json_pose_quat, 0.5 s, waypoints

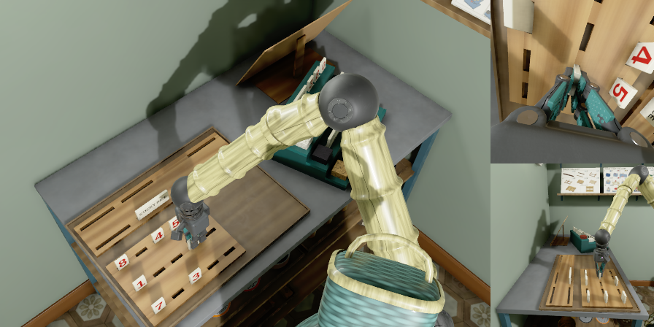R 637 46 46, 0 -1 -100, 98 20 0, 8. Base. Camera -47 294 1337, 52 -31 -80, -52 -85 0
{"arm": {"position": [0.637, 0.046, 0.046], "rotation": [0.002, 0.634, 0.774, -0.002], "gripper": 0.008}, "base": [0.000, 0.000, 0.000]}

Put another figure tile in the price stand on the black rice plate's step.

{"arm": {"position": [0.640, 0.036, 0.078], "rotation": [0.003, 0.634, 0.774, -0.001], "gripper": 0.000}}
